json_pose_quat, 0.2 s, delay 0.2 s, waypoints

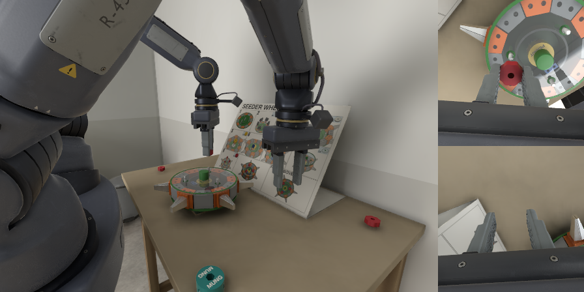R 510 -193 116, 0 0 -100, -98 21 1, 38. L 434 49 141, 0 0 -100, -68 -74 0, 26. Base. Camera 175 -487 300, 47 85 -24, 87 -49 -2
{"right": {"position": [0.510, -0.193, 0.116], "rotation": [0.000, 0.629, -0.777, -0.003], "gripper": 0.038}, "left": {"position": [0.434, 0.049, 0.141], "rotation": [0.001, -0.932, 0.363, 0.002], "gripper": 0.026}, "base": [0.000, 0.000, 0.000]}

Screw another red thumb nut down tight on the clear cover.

{"right": {"position": [0.563, -0.226, 0.107], "rotation": [0.000, 0.684, -0.729, 0.001], "gripper": 0.047}, "left": {"position": [0.435, 0.048, 0.140], "rotation": [0.001, -0.933, 0.360, 0.002], "gripper": 0.000}}
